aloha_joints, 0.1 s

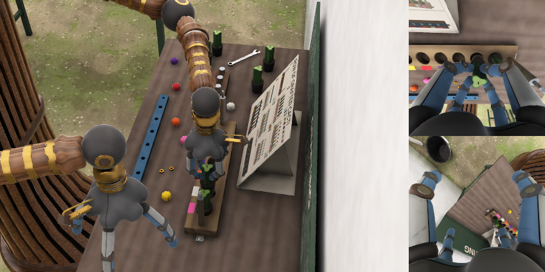R joints 86 94 -82 104 96 -97 -71, 557 -595 380, 0 0 -100, 0 100 0, 195, tips 0 -110 179, 109 0 179, 0 109 179, -109 0 179. L joints 1 74 -87 75 -107 89 29, 673 -181 146, 0 0 -100, 71 -70 0, 28, tips 0 23 178, 24 0 179, 0 -24 179, -24 1 179. Torso joints 415. Base. Camera 859 -1196 1328, -13 69 -71, 99 17 -2
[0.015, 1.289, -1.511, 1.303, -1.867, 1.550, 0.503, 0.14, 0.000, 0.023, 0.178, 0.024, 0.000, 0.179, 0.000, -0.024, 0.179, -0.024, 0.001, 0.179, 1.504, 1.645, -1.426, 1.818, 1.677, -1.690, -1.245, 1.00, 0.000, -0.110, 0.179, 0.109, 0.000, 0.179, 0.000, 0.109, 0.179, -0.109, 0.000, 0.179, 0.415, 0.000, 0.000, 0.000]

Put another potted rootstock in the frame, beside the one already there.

[0.019, 1.267, -1.527, 1.289, -1.880, 1.525, 0.490, 0.06, 0.000, 0.018, 0.176, 0.016, 0.001, 0.176, 0.000, -0.017, 0.176, -0.016, 0.001, 0.176, 1.504, 1.645, -1.426, 1.819, 1.677, -1.690, -1.244, 1.00, 0.000, -0.110, 0.179, 0.109, 0.000, 0.179, 0.000, 0.109, 0.179, -0.109, 0.000, 0.179, 0.415, 0.000, 0.000, 0.000]
